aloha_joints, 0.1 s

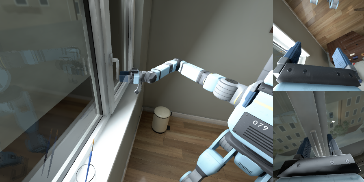R joints 95 98 -91 119 5 -53 86, 541 -668 344, 85 -52 0, 52 85 2, 50. L joints 133 9 -91 88 -47 97 -99, 428 -56 493, 0 0 -100, 0 100 0, 94. Torso joints 380. Camera 855 -43 702, -47 -69 -55, -84 54 5
[2.330, 0.160, -1.588, 1.533, -0.822, 1.692, -1.725, 1.00, 1.665, 1.703, -1.583, 2.073, 0.084, -0.919, 1.498, 0.53, 0.380]

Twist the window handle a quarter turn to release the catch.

[2.330, 0.160, -1.588, 1.534, -0.822, 1.693, -1.725, 1.00, 1.659, 1.690, -1.567, 2.004, 0.107, -0.847, 1.457, 0.53, 0.380]
